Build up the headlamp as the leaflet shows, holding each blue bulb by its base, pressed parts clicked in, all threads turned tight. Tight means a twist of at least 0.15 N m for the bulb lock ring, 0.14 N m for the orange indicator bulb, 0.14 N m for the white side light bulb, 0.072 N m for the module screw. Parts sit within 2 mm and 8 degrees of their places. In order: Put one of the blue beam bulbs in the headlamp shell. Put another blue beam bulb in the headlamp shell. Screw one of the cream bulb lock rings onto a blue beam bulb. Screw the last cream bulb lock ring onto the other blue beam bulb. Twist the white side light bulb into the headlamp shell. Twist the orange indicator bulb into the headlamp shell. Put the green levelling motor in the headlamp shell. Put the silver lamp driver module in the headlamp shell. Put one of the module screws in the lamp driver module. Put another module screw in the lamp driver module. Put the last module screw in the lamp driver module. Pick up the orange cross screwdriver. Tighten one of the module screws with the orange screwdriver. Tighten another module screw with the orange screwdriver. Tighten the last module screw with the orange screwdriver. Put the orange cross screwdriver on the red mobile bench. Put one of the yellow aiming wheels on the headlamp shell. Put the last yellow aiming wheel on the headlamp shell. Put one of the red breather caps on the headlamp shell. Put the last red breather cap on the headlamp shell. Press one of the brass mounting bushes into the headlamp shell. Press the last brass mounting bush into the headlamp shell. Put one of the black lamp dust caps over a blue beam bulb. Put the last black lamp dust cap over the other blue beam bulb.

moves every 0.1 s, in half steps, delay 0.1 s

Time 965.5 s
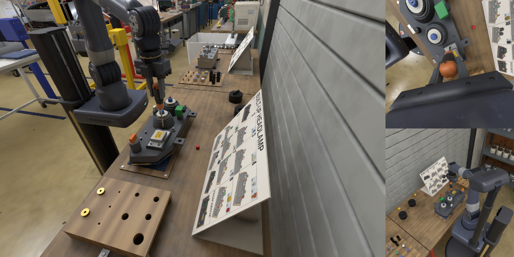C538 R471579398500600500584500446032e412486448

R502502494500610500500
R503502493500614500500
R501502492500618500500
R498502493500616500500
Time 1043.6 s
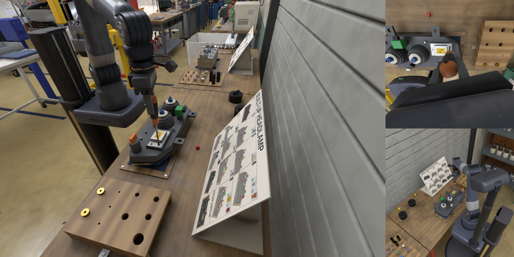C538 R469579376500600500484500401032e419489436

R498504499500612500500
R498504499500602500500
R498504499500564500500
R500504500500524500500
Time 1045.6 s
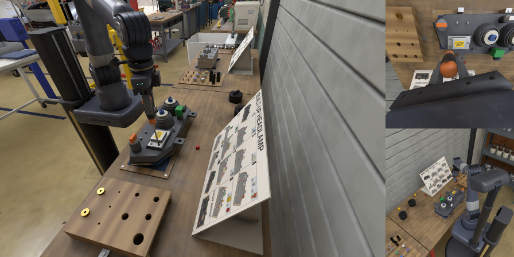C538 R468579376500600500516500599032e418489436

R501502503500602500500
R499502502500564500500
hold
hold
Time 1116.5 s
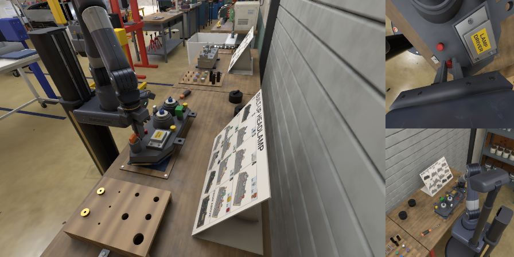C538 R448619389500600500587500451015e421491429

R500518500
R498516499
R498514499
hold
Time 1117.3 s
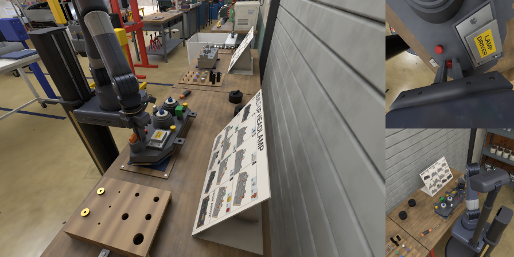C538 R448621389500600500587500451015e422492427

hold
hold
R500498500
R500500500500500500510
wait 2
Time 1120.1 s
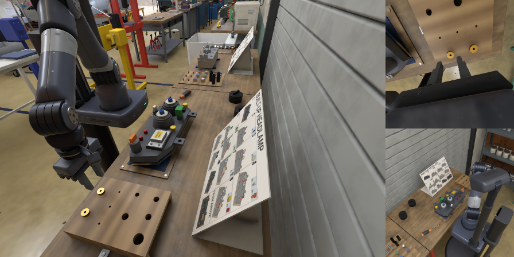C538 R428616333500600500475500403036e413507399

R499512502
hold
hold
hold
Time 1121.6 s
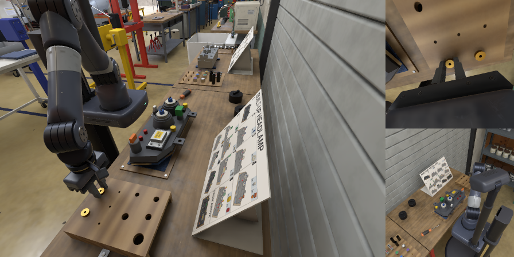C538 R428626333500600500475500403021e415511394

hold
hold
R501474503
R504448506
R516444519
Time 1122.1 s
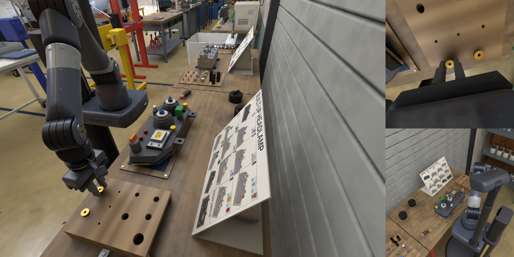C538 R429621334500600500475500403021e414509397

R532454534
R553464555
R572476573
R584482587
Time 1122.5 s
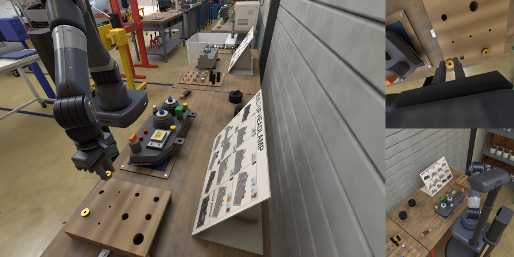C538 R440613345499600500475500403021e418502407

R588482588
R587482590
R588482593
R589482591
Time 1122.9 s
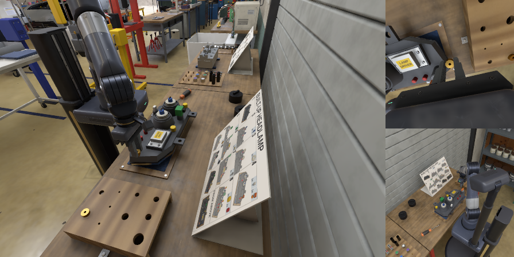C538 R459610365499600500475499403021e425496419

R591484592
R586484592
R583484595
R582486599
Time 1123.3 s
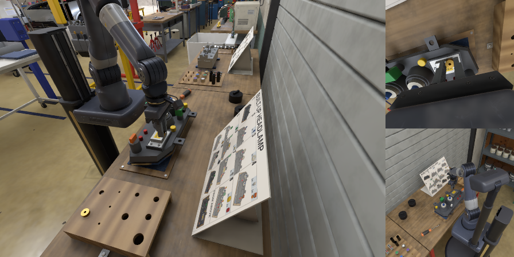C538 R478606386499600499475499403021e431494430

R574488602
R567490608
R562492610
R550496612
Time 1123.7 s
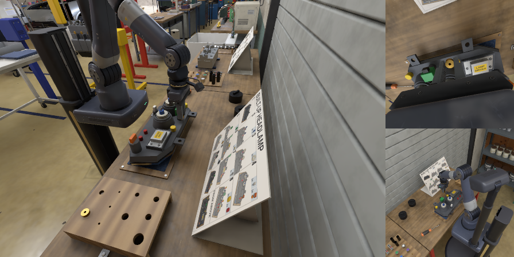C538 R493604409499600499475499403021e435493439

R540498612
R527500595
R519506572
R511520558
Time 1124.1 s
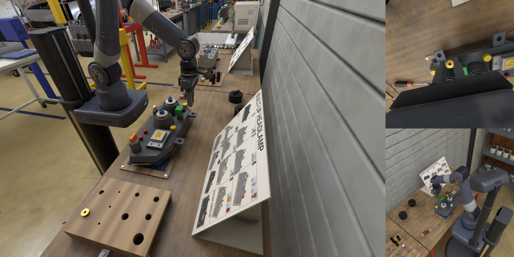C538 R500605430500600499475499403021e437493447

R508536546
R503542525
R501542509
R499528502
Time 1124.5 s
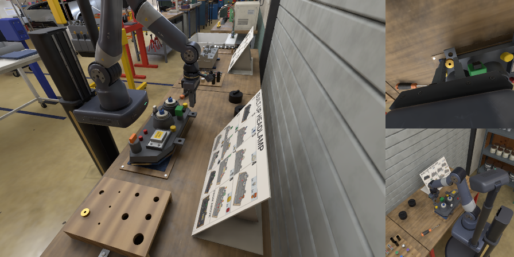C538 R501613436500600500475500403021e443495448

R498512499
hold
R498500499
hold
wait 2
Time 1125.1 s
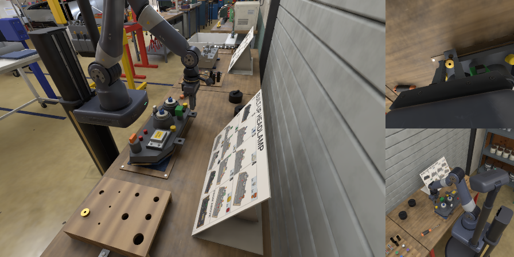C538 R501615436500600500475500403021e444496448

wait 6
R498512495
R499526491501500498500
R498526493
R499518497
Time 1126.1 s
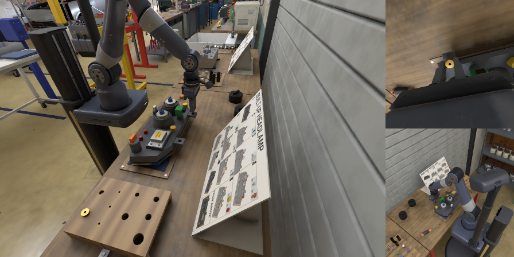C538 R501619435500600500475501403021e446497447

R498516499
R498516499
R498510499
hold
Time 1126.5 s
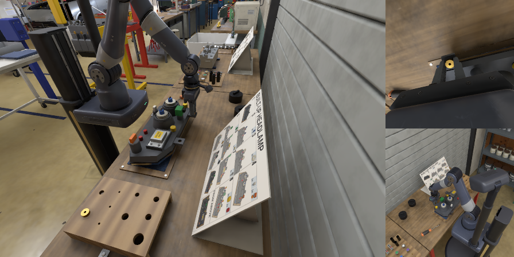C538 R501622435501600500475501403021e448498446

hold
R498500499500500500510
R498498499500500500508
R498490499
R498482499
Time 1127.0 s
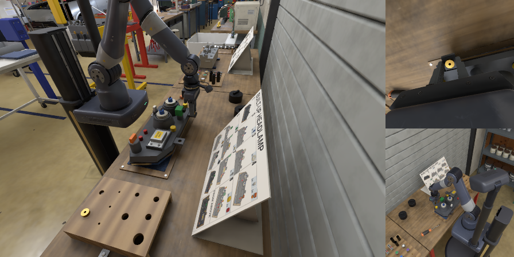C538 R501622435500600500475500403029e448498447

R498484499
R500490500500500500471
hold
R498498499
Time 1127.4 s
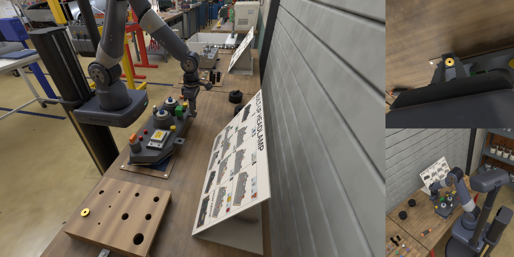C538 R501619435500600500475500403016e447497447

hold
hold
hold
hold
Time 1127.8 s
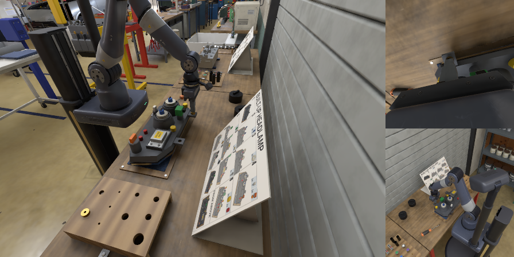C538 R501619435500600500475500403000e446497447

R498506499
R498512499
R500514500
R500514500
R500520500
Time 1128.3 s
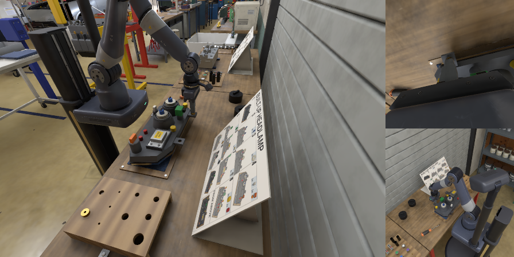C538 R501621435500600500475500403000e447498447

R500522500
R500522500
hold
hold
R500496500
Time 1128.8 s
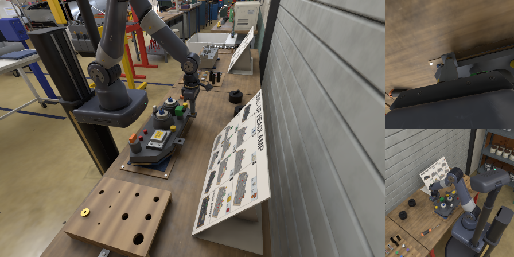C538 R501621435500600500475500403000e448498447

R500472496500500500510
R497452486500500500506
R493452474500500500509
R496466451
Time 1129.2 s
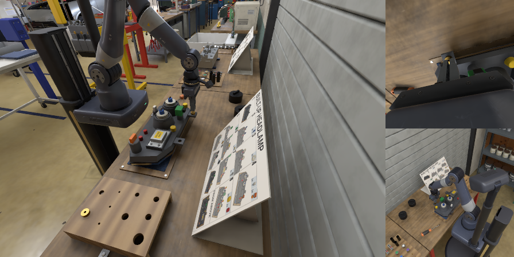C538 R501614433500600500475500403002e442495447

R498480433500500500509
R497486430
R489488429500500500504
R470490417
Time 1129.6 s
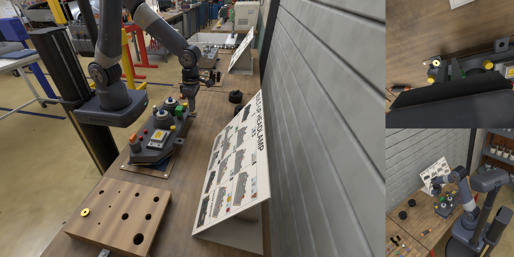C538 R500610419500600500475500403015e441495441

R450492403
R436494395
R428496399498500499505
R424498399
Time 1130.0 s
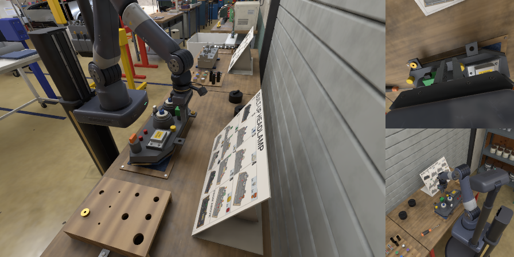C538 R489609398500600501475501403020e435495432

R423498401
R422498403
R418498401497500501505
R418500401
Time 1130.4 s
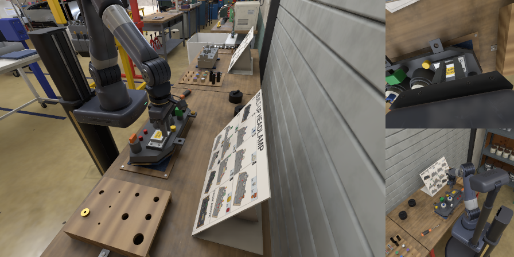C538 R472608376501600500475501403025e428496423

R421500405500500500500
R421500405
R420500402499500502505
R423500405
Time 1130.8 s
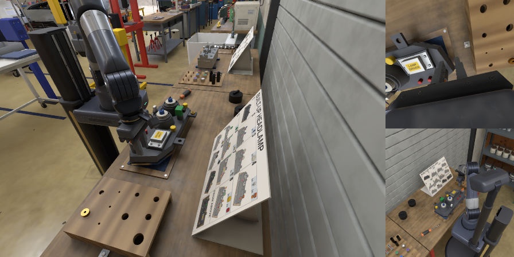C538 R455608355501600501475501403030e423499412

R422500403
R421500405
R421500405498500499505
R427500411
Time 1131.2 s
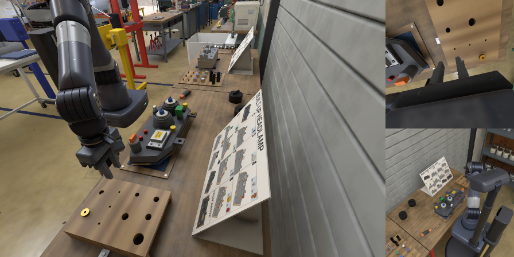C538 R438608333501600501475501403035e416507400

R436504421
R451518440
R468534462
R484540481
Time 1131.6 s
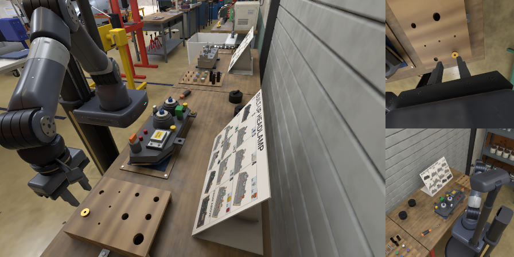C538 R425611317501600501475501403036e411515390

R495538496
R499526502
R501514503
hold
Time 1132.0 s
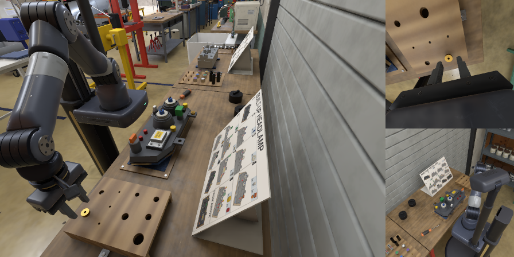C538 R424618315501600501475501403036e412518387

hold
hold
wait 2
R500498504
hold
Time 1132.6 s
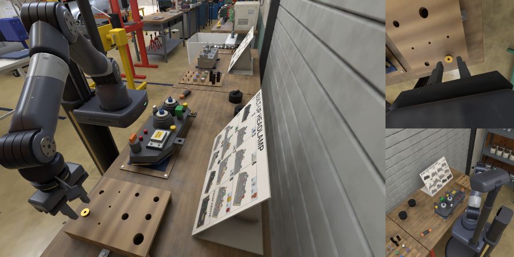C538 R424618316501600500475500403036e412518388

R501498503
hold
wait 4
R499516504499500502500
R497532507
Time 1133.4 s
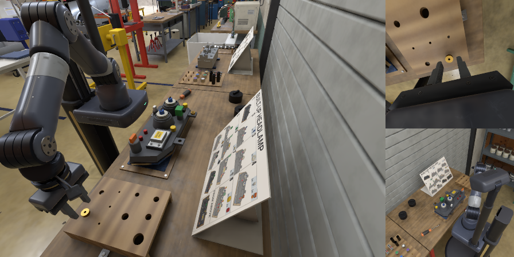C538 R424619316501600500475500403036e412518387

R500536506
R501528503500500500464
R501516503
R499504502
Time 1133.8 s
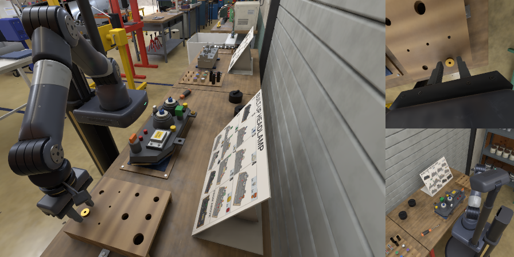C538 R424626317500600501475500403027e412521385

hold
hold
hold
R501472503
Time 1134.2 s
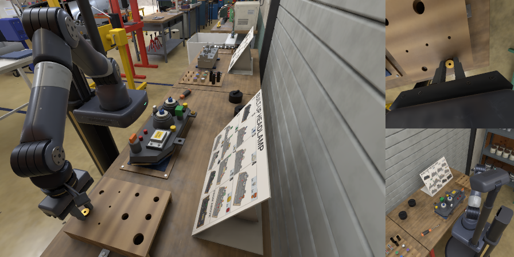C538 R424626317500600500475500403021e412521385

R503446508
R517440522
R535454537
R556468561
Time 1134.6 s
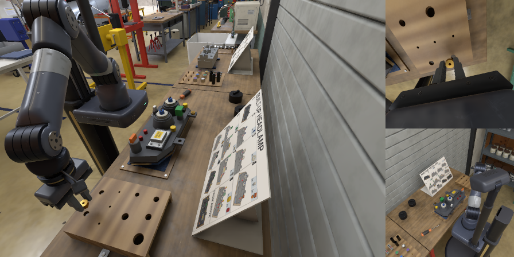C538 R428616321500600500475500403021e413514392

R573478582
R584484591
R589484597500500500500
R589484597
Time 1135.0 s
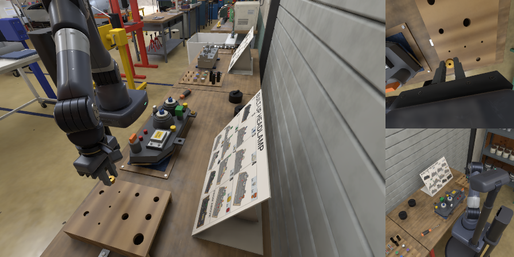C538 R445612340499600500475499403021e421504404

R589484597
R589484597
R589484597
R585484596
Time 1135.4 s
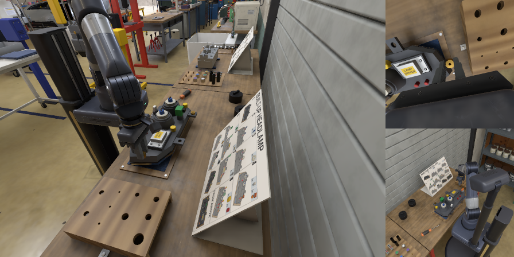C538 R464608361499600499475499403021e428498417

R589484597
R584484593
R577490584
R557506563
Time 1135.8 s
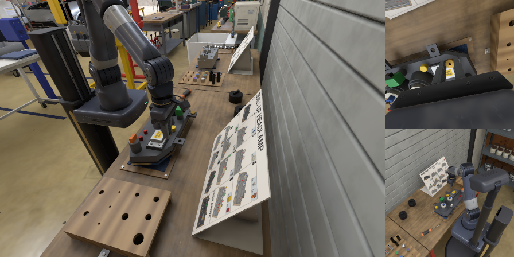C538 R483606381499600499475499403021e434496427

R538526541
R518538520
R506542507
R502528501
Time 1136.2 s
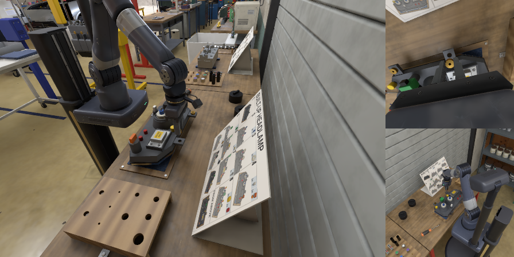C538 R488613387499600500475500403021e439499427

R500512500
hold
R498500499
hold
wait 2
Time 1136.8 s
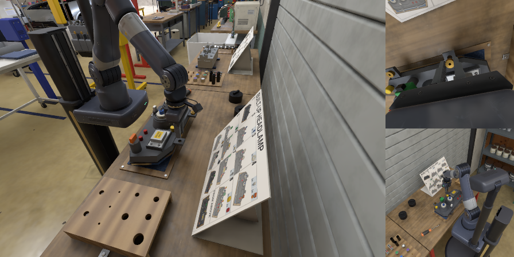C538 R488615387500600500475500403021e440499426

hold
hold
R498500499
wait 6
R497512501
R499524504
R499524504
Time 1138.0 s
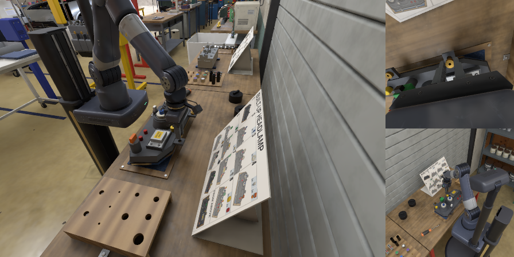C538 R488618387500600500475500403021e441500425

R497518501
R497516501
R498516499
R498510499
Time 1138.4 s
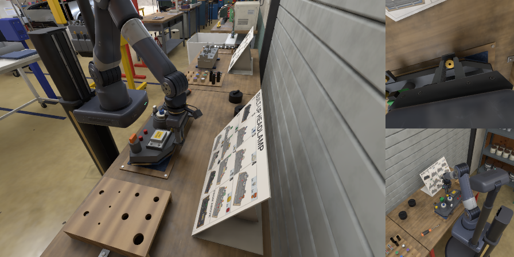C538 R488622387500600500475500403021e443502423

hold
hold
R500500500500502500510
R500498500500502500508
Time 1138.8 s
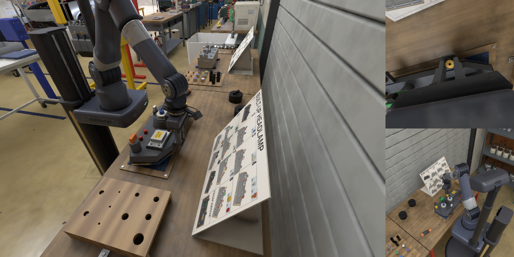C538 R488622387500600500475500403026e443502423

R500488500500500500500
R497480501
R497484501
R498492499500500500471
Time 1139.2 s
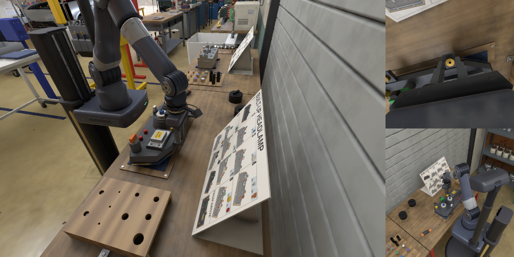C538 R488619387500600500475500403029e442501424

hold
hold
hold
R499500502
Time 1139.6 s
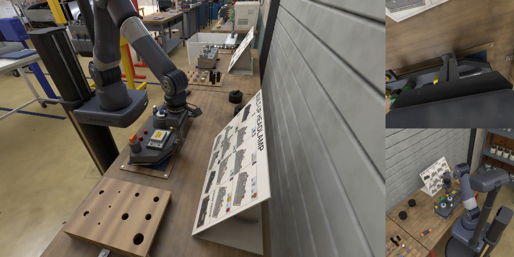C538 R488619387500600500475500403000e441501424

hold
hold
R498506499
R498512499
R499514502
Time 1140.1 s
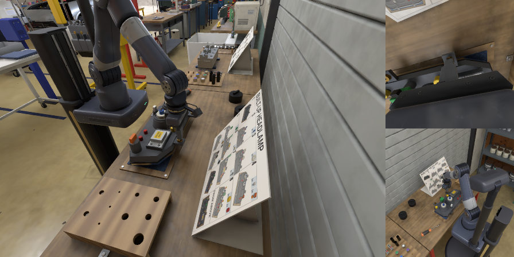C538 R488620387500600500475500403000e442502424

R499514502
R499518502
R499522502
hold
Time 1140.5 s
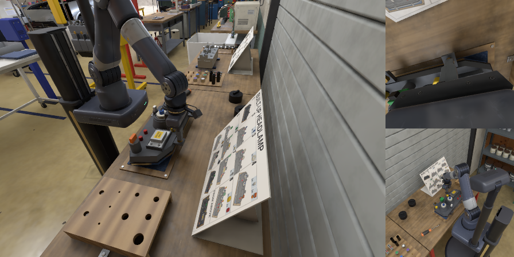C538 R488621387500600500475500403000e442502424

hold
hold
R499496502
R502472505500498500500
R512454518500496500500
